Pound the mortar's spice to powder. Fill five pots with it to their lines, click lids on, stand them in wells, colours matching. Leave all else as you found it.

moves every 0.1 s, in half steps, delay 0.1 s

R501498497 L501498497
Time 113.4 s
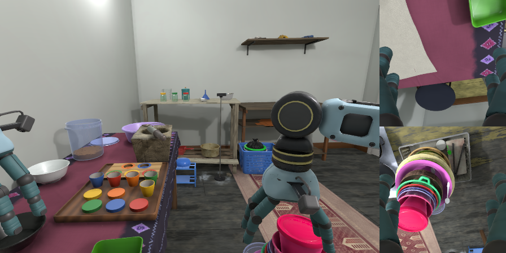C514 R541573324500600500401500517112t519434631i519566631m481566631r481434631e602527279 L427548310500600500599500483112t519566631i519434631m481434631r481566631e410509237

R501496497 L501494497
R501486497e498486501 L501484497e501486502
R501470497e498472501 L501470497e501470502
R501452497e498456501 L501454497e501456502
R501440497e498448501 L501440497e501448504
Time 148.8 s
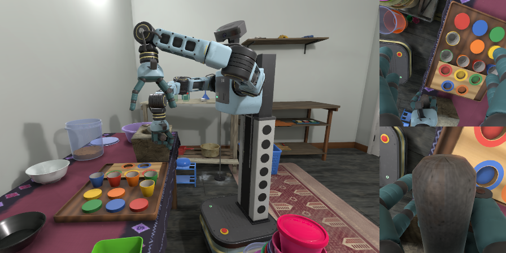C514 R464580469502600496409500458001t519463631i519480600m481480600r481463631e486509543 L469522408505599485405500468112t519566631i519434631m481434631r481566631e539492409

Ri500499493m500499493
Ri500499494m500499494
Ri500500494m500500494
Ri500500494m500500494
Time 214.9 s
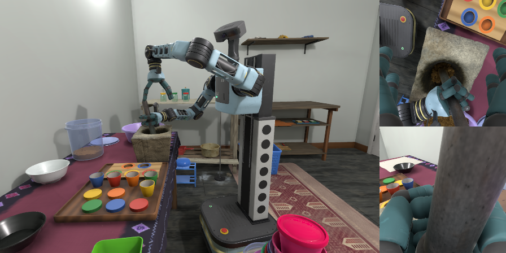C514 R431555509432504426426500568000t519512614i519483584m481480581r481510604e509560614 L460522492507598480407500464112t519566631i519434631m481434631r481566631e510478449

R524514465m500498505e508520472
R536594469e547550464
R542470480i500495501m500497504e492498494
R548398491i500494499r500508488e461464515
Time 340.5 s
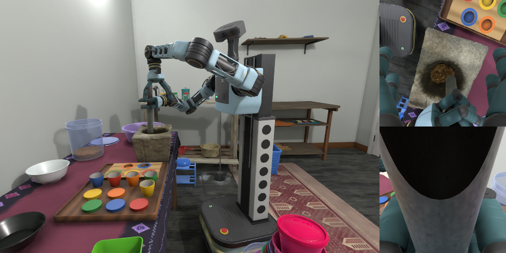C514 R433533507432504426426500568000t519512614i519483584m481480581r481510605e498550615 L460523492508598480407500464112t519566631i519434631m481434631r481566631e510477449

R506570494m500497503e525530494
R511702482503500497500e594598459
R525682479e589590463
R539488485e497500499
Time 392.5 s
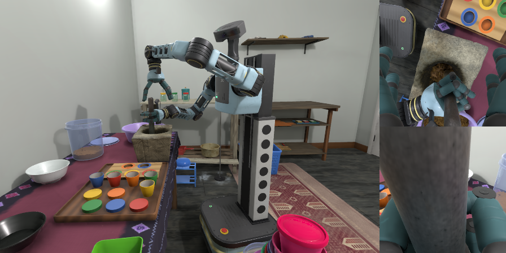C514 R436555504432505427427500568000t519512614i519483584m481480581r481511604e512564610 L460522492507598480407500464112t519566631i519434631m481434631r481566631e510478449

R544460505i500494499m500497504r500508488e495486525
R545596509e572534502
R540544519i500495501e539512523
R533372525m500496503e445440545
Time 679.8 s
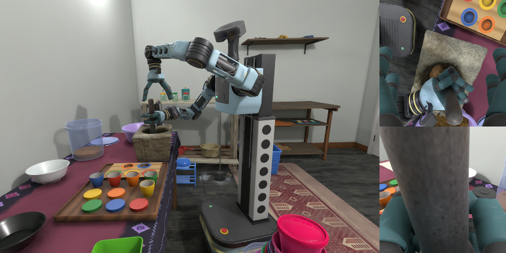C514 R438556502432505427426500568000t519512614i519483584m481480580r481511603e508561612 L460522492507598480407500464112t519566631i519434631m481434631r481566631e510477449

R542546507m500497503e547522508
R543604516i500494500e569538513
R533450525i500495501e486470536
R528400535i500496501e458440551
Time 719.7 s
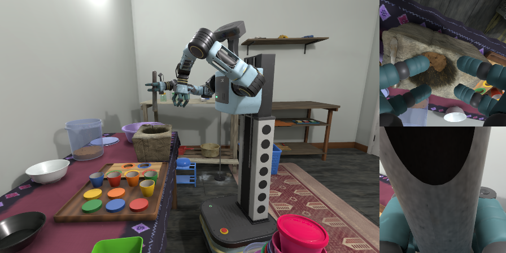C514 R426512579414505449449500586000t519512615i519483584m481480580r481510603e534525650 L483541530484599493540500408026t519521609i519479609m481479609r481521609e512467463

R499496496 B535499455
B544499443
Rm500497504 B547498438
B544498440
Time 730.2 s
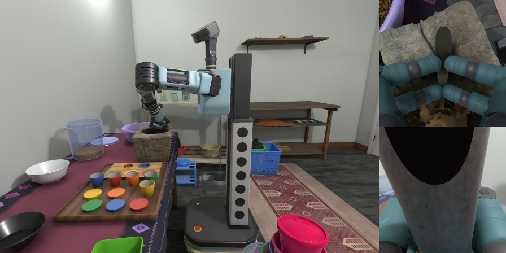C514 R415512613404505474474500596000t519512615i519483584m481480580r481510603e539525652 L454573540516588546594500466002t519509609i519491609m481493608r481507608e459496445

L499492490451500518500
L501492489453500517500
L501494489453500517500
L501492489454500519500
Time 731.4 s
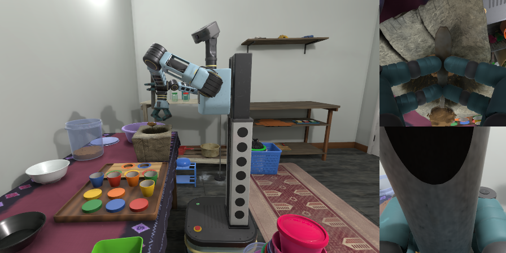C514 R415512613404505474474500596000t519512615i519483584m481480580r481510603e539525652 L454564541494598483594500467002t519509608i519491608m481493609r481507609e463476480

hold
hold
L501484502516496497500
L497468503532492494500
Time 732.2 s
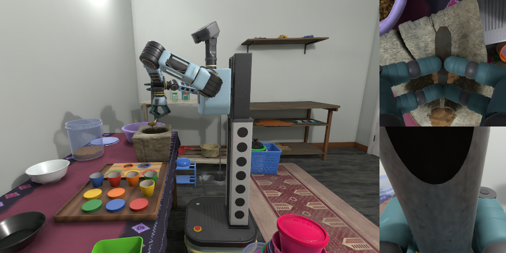C514 R415512613404505474473500596000t519512615i519483584m481480580r481510603e539525652 L453556543500600509597502474002t519509608i519491608m481493609r481507609e462476466

L495454510548486491500
L494454508548486491500
L494454506547486489500
L494454506547488489500
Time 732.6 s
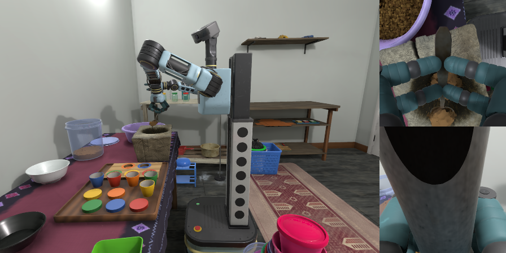C514 R415512613404505474473500596000t519512615i519483584m481480580r481510603e539525652 L452549545503593535598503483002t519509608i519491608m481493609r481507609e462479452

L496456506549488488500
L497462503549488490500e511540431
L497472497550490492500e515546428
L497484490550492492500e517558427
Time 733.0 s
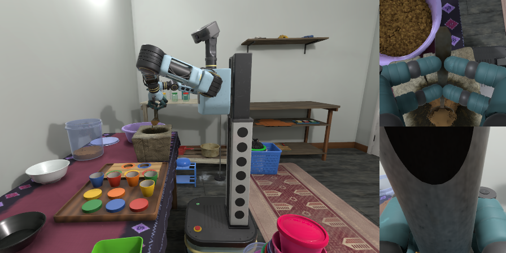C514 R415512613404505474473500596000t519512615i519483584m481480580r481510603e539525652 L450542547505580560600501490002t519509608i519491608m481493609r481507609e464485440

L498498482550496492500e519576422
L500508475551498494500e524588425
L501514470551500496500
L500518468549500497500
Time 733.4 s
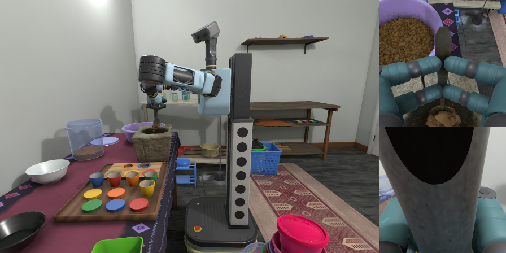C514 R415512613404505474473500596000t519512615i519483584m481480580r481510603e539525652 L450542545507559580600500492002t519509608i519491608m481493609r481507609e468498428

L501532470549500497500
L500548475543500497500
L501572483531498498500
L503590491513498500500
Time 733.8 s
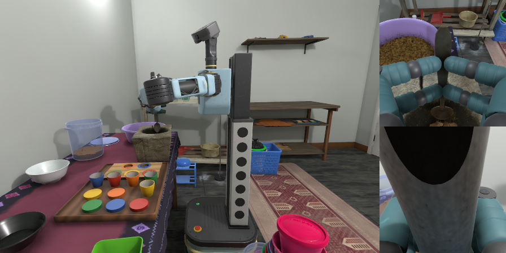C514 R415512613404505474474500596000t519512615i519483584m481480580r481510603e539525652 L449549541508538592600500492002t519509608i519491608m481493609r481507609e474517420

L504588499490500501500
L506576504472500503500e466470530
L505560509459500503500
L504548513453500505500
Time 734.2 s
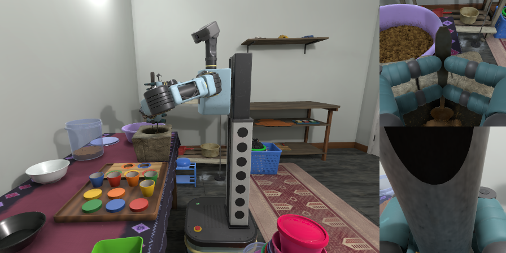C514 R415512613404505474474500596000t519512615i519483584m481480580r481510603e539525652 L450562542507547588600500492002t519509609i519491609m481493608r481507608e471517424

L504542511449500504500
L502538508449500506500
L502534499449500506500e461402582
L502526493449500506500
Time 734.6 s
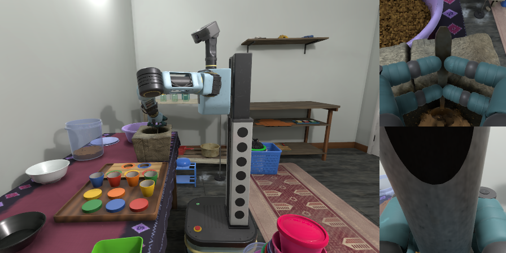C514 R415512613404505474474500596000t519512615i519483584m481480580r481510603e539525652 L450570544506570571600500491002t519509609i519491609m481493608r481507608e462501436

L500516487449498506500
L500506487449498506500
L500500487449498506500
L503498489449500504500
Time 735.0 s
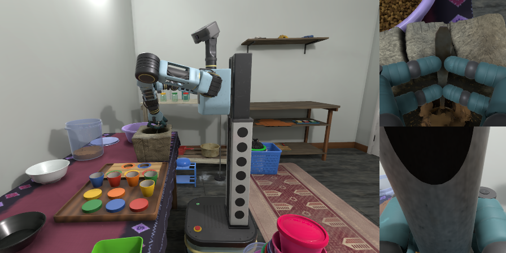C514 R415512613404505474474500596000t519512615i519483584m481480580r481510603e539525652 L450573542504587549600500492002t519509609i519491608m481493609r481507609e460489448

L503496491449500504500
L503494491449500504500e499458589
L503492491449500506500
L503490491449500506500
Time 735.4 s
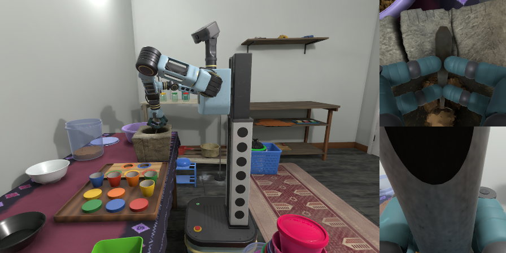C514 R415512613404505474474500596000t519512615i519483584m481480580r481510603e539525652 L449573540502598521600500492002t519509609i519491608m481493609r481507609e459481462

L504484494449500506500
L505474503449500506500
L504456513455500504500
L507446521461500504500
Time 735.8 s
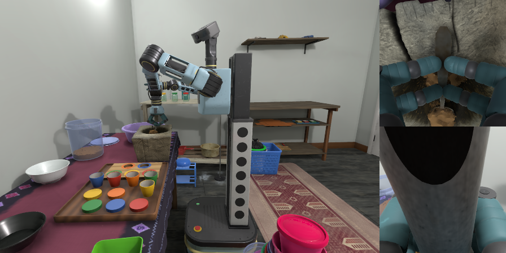C514 R415512613404505474474500596000t519512615i519483584m481480580r481510603e539525652 L449569540499600493600500492002t519509608i519491608m481493609r481507609e461478476

L508454518475500502500
hold
hold
hold
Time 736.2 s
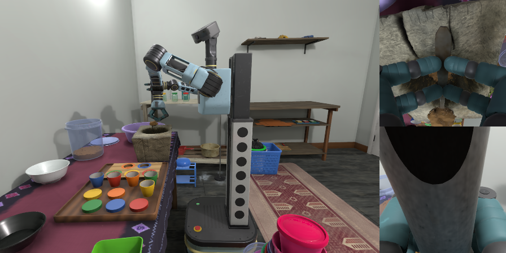C514 R415512613404505474474500596000t519512615i519483584m481480580r481510603e539525652 L450564542499598482600500492002t519509608i519491608m481493609r481507609e463477483

hold
hold
hold
L502496499
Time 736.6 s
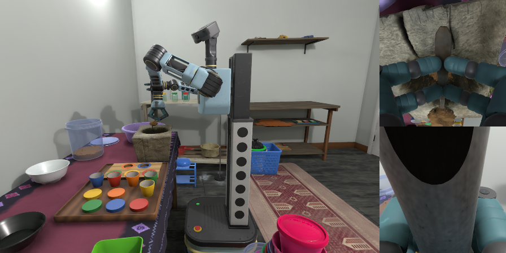C514 R415512613404505474474500596000t519512615i519483584m481480580r481510603e539525652 L450564542499598482600500492002t519509608i519491608m481493609r481507609e463477483

L502490512513500500500
L504482526525500498500e498496480
L506476532535500499500e497494463
L505474530541500497500e495496453
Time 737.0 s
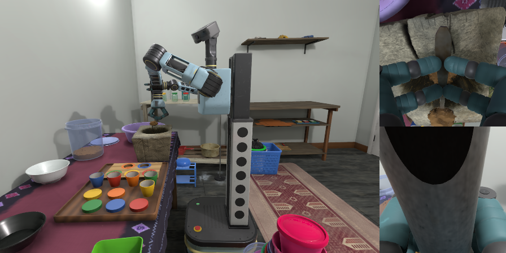C514 R415512613404505474474500596000t519512615i519483584m481480580r481510603e539525652 L450562546499600492600500492002t519509608i519491608m481493609r481507609e462476480

L506474517541500497500
L503474503541500497500
L503474495541500497500
L504476492541500495500
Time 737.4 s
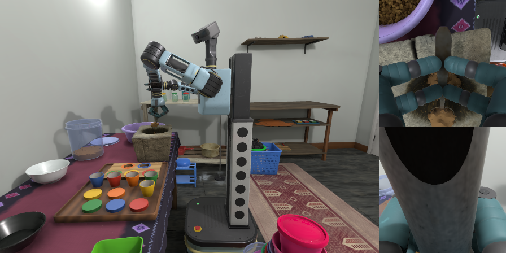C514 R415512613404505474473500596000t519512615i519483584m481480580r481510603e539525652 L450558549501599516600501492002t519509608i519491608m481493609r481507609e462476469

L503482495528500497500
L503490495
L503502497492500501500
L504510499475500502500
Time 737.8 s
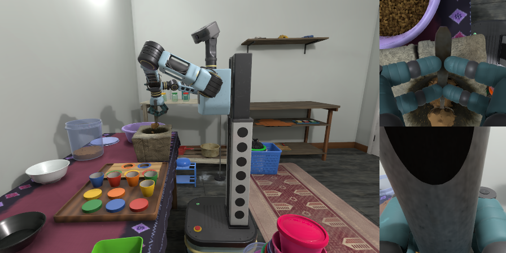C514 R415512613404505474474500596000t519512615i519483584m481480580r481510603e539525652 L450556548502596527600500492002t519509608i519491608m481493609r481507609e461477462

L504516501465500503500
L504518499461500504500
L503520491459500505500e507494580
L502522480459500505500e509496575
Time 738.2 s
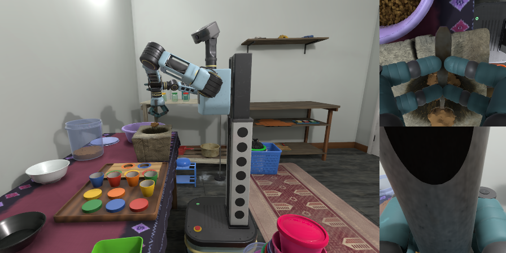C514 R415512613404505474474500596000t519512615i519483584m481480580r481510603e539525652 L450559548501600506600500492002t519509608i519491608m481493609r481507609e462476474

L501522470459500505500
L501522464461500504500
L501516470472500503500
hold
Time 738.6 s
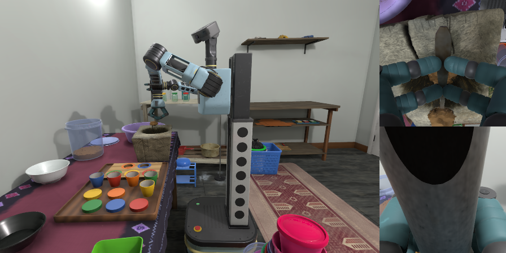C514 R415512613404505474474500596000t519512615i519483584m481480580r481510603e539525652 L450563543499599485600500492002t519509608i519491608m481493609r481507609e463476482

hold
hold
hold
hold
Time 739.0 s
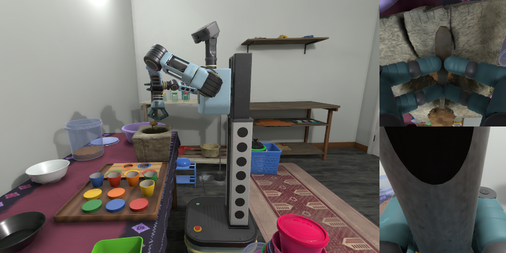C514 R415512613404505474474500596000t519512615i519483584m481480580r481510603e539525652 L450564542499598482600500492002t519509608i519491608m481493609r481507609e463477483

Rm500497503 L502488508515500500500
L504476520529500499500
L506468525539500498500
L505464523543500497500
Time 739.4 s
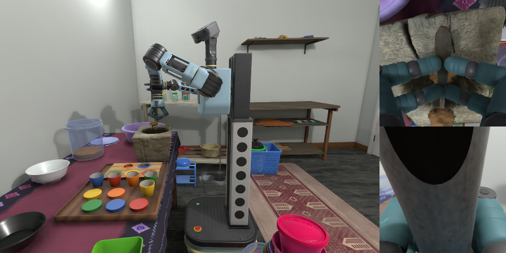C514 R415512613404505474474500596000t519512615i519483584m481480580r481510603e539525652 L450561545499600494600500492002t519509608i519491608m481493609r481507609e462476479

L504466513545500496500e494498428
L503466501547500495500e496500417
L503466491547500495500
L501468485545500496500
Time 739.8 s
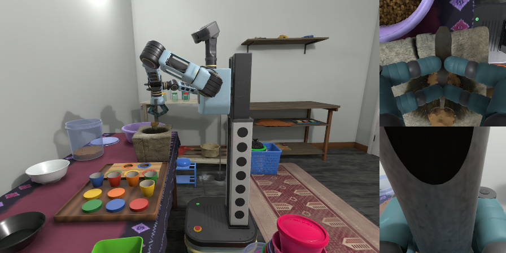C514 R415512613404505474473500596000t519512615i519483584m481480580r481510603e539525652 L450556548501598520600500492002t519509608i519491608m481493609r481507609e462475465

L503468482545500496500
L501470483543500497500
L502478487531500498500
L504490492515500500500
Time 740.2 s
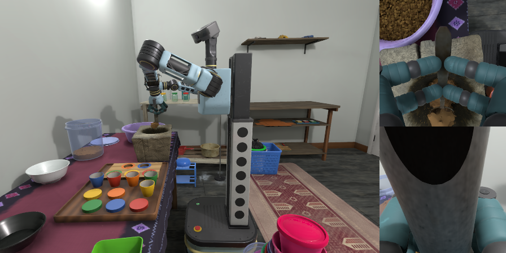C514 R415512613404505474473500596000t519512615i519483584m481480580r481510603e539525652 L450551546503591542600500492002t519509609i519491608m481493609r481507609e463479450

L504504501492500501500
L504514505473500502500
L505522509461500504500
L503524510457500503500
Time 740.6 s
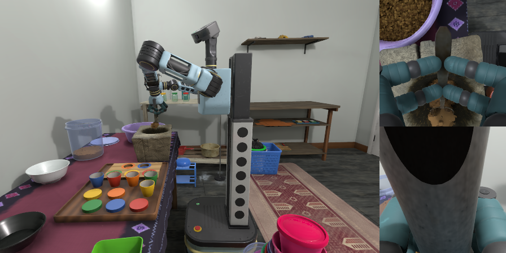C514 R415512613404505474474500596000t519512615i519483584m481480580r481510603e539525652 L450553547503594533600500492002t519509609i519491608m481493609r481507609e462478456

L504524507455500504500e499482601
L505524503455500504500e503488600
L504528494456500506500e507492592
L503530484456500506500e506502584
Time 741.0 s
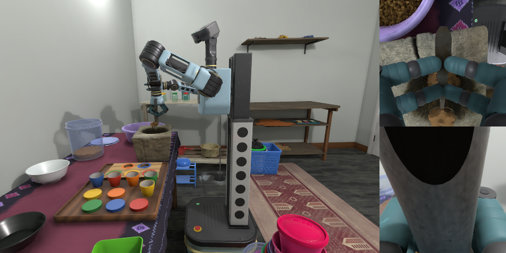C514 R415512613404505474474500596000t519512615i519483584m481480580r481510603e539525652 L450558547501600508600500492002t519509609i519491608m481493609r481507609e462475472

L500534475456500506500e507506575
L501532470458500505500
L501524477470500503500
hold
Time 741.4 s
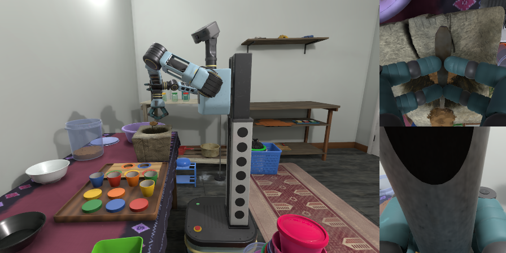C514 R415512613404505474474500596000t519512615i519483584m481480580r481510603e539525652 L450563543499599485600500492002t519509609i519491608m481493609r481507609e463476482

L504502492
L504498494498500501500
hold
L503498497
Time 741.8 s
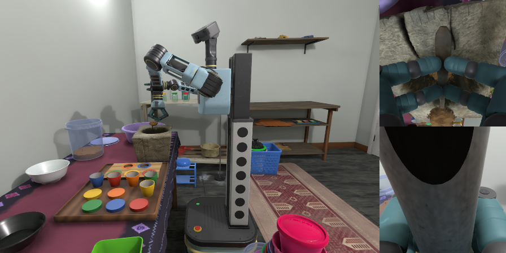C514 R415512613404505474474500596000t519512615i519483584m481480580r481510603e539525652 L450564542499598482600500492002t519509609i519491608m481493609r481507609e463477484

L502496499504500501500
L504486505516500499500
L504474513529500499500
L506464519539500498500
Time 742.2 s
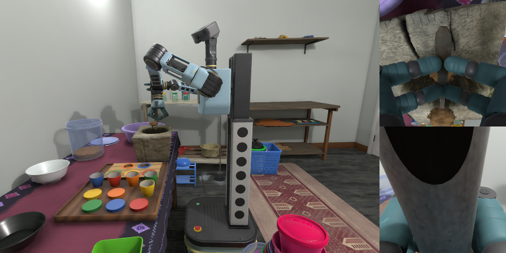C514 R415512613404505474474500596000t519512615i519483584m481480580r481510603e539525652 L450562544499599489600500492002t519509609i519491608m481493609r481507609e463476480

L504460520545500496500
L504460513547500495500e494498424
L503462503547500495500e496502417
L503464491545500496500e500506408
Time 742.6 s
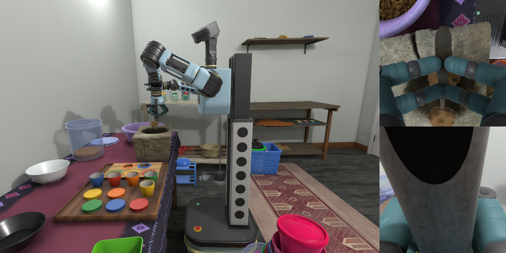C514 R415512613404505474473500596000t519512615i519483584m481480580r481510603e539525652 L450556547501599514600500492002t519509609i519491608m481493609r481507609e462475468

L503466482545500496500e502516403
L501468477545500496500e505524399
L501468477545500496500
L501468477545500496500
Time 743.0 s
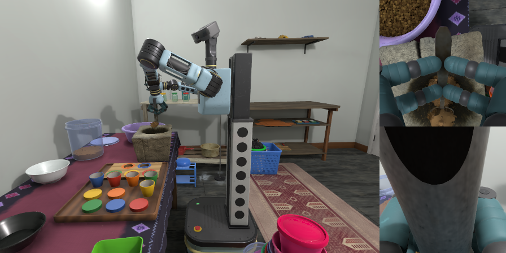C514 R415512613404505474473500596000t519512615i519483584m481480580r481510603e539525652 L450551545503592539600500492002t519509609i519491608m481493609r481507609e463478451

L501470479543500497500
L503480482531500498500
L503492491513500500500
L503506501490500501500
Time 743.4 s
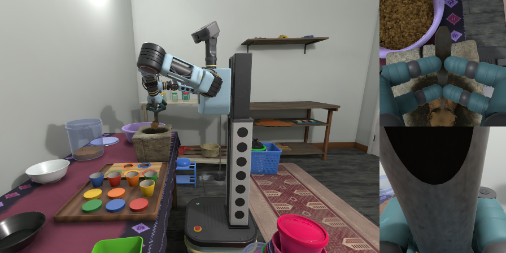C514 R415512613404505474473500596000t519512615i519483584m481480580r481510603e539525652 L450547543504583556600500492002t519509609i519491608m481493609r481507609e465483440

L504516511471500501500
L505522515461500502500
L506524517455500504500e488462599
L507526515455500504500e491464604
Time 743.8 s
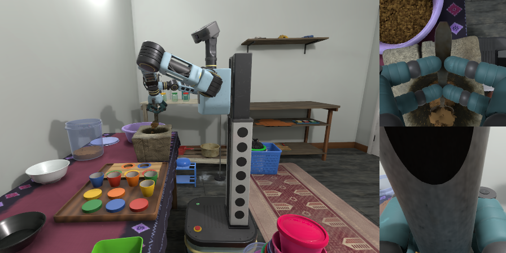C514 R415513613404505474474500596000t519512615i519483584m481480580r481510603e539525652 L450551545504592540600500492002t519509608i519491608m481493609r481507609e463479451

L506526513455500504500
L505528509456500506500
L503530503454500506500
L504532492454500506500
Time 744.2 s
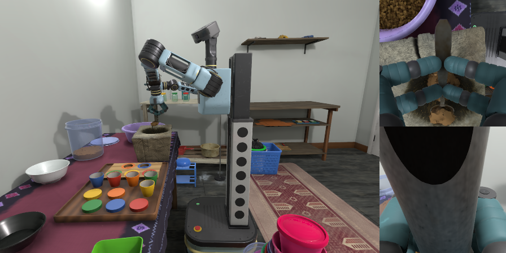C514 R415512613404505474474500596000t519512615i519483584m481480580r481510603e539525652 L450556547501599515600500492002t519509608i519491608m481493609r481507609e462475467

L503534482455500504500
L501536477455500504500
L501536477459500505500
L503524482470500503500
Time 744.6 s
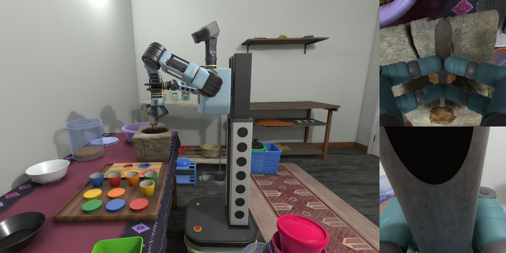C514 R415512613404505474474500596000t519512615i519483584m481480580r481510603e539525652 L450562544500599489600499492002t519509608i519491608m481493609r481507609e462476480

L503512489484500503500
hold
hold
hold
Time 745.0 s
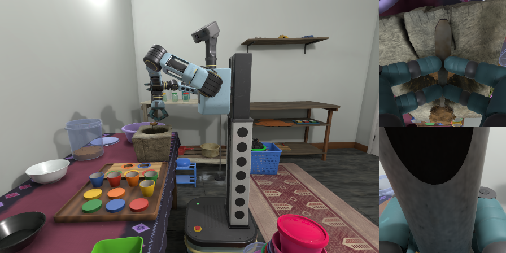C514 R415512613404505474474500596000t519512615i519483584m481480580r481510603e539525652 L450564542499598482600500492002t519509608i519491608m481493609r481507609e463477483

hold
hold
L505498458500498500500e503484472
L507498416500494500500e503474438
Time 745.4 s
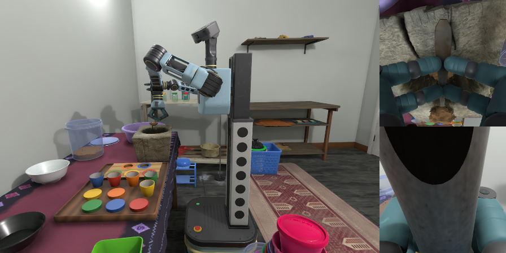C514 R415512613404505474474500596000t519512615i519483584m481480580r481510603e539525652 L450564541499598482600500492002t519509608i519491608m481493609r481507609e463477482

L507498378500492500500e505468406
L508500361500490500500e511470389
L510500354500490500500e517476383
L510500354500490500500e525480383
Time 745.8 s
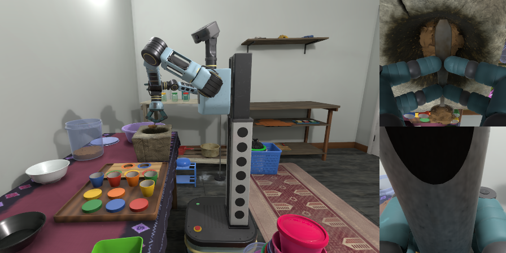C514 R415512613404505473473500596000t519512615i519483584m481480580r481510603e539525652 L450564521499598482600500497002t519509608i519491608m481493609r481507609e464471465

L510500354498490501500e530488379
L510500354497490499500e532514364
L511502351497490499500e535544348
L511502351497490499500e547572338
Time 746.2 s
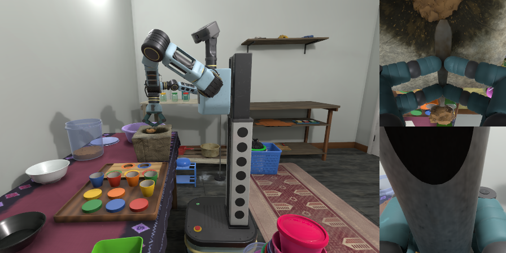C514 R415512613404505473473500596000t519512615i519483584m481480580r481510603e539525652 L451564497500598483600500503002t519509608i519491608m481493609r481507609e470472442

L510504350497490499500e562590339
L509504352498490501500e581604348
L510512354500490500500e599614363
L512522353500490500500e614618384
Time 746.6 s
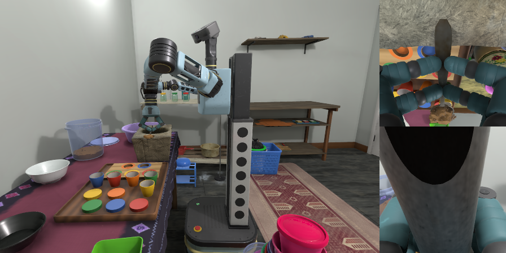C514 R415512613404505473473500596000t519512615i519483584m481480580r481510603e539525652 L452565474501599484600500508002t519509608i519491608m481493609r481507609e483488416

L513538357502490499500e623614406
L514552361504492501500
L515568371507494502500
L516576386511496503500
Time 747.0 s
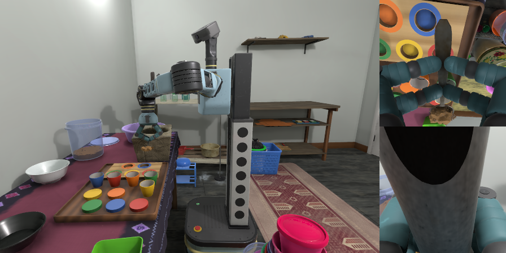C514 R415512613404505473473500596000t519512615i519483584m481480580r481510603e539525652 L454572452502599488599500512002t519509608i519491608m481493609r481507609e504505402

L515562411518498503500
L513540435527498504500
L507512458535500505500
L506490473542500507500
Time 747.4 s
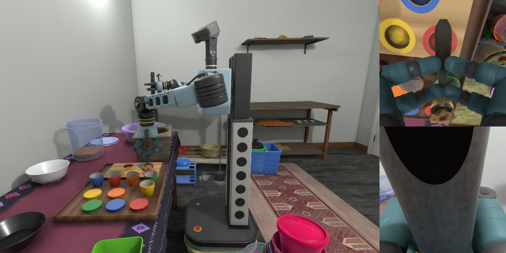C514 R415512613404505474473500596000t519512615i519483584m481480580r481510603e539525652 L455580441500600502599500513002t519509608i519491608m481493609r481507609e520513400

L506474479547500508500
L505466477549500507500
L505462475549500507500
L506460473549500507500
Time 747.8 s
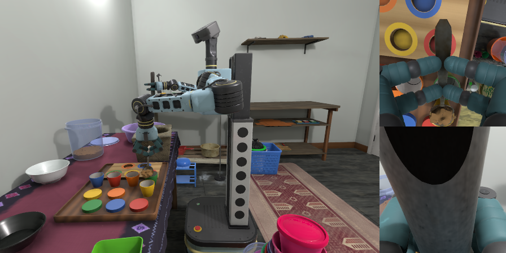C514 R415512613404505474473500596000t519512615i519483584m481480580r481510603e539525652 L456576438496596529599500513002t519509608i519491608m481493609r481507609e532518401

L506460473549500507500
L505462471551500507500
L506464467550500505500
L508468460550500505500
